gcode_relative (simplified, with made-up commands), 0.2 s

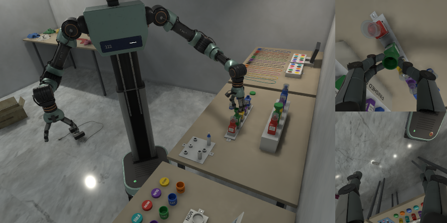R 410 -386 222, 0 0 -100, -21 98 0, 126, tips 0 -75 146, 12 74 147, -12 74 147. L 405 581 139, 6 3 -100, -98 -19 -7, 25, tips 0 21 144, 12 -21 146, -12 -21 146. Base. Camera 1419 -7 897, -82 14 -55, 23 97 -9

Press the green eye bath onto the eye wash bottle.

T1 G91 G1 X-0.4 Y-0.8 Z-0.1
T2 G91 G1 X-0.1 Y-0.5 Z-6.1 A0.0 B0.0 C0.0 S10.3
